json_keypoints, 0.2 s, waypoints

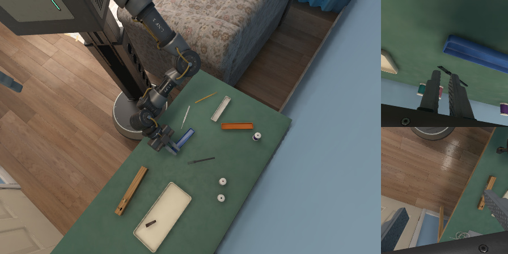R 457 21 1299, 0 0 -100, 0 100 0, 110. L 522 419 852, 43 55 -72, -82 58 -5, 14. Camera 702 551 1671, -34 -7 -94, -1 100 -7
{"right": {"points": [456.7, 21.5, 1418.7, 456.5, -43.5, 1298.7, 456.6, 86.5, 1298.7]}, "left": {"points": [470.2, 353.1, 938.7, 507.9, 428.3, 851.5, 535.4, 408.9, 853.2]}}

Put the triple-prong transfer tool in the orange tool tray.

{"right": {"points": [456.4, 21.8, 1418.8, 456.4, -43.3, 1298.8, 456.3, 86.7, 1298.8]}, "left": {"points": [537.1, 491.0, 968.1, 520.8, 542.5, 858.5, 566.4, 542.3, 861.2]}}
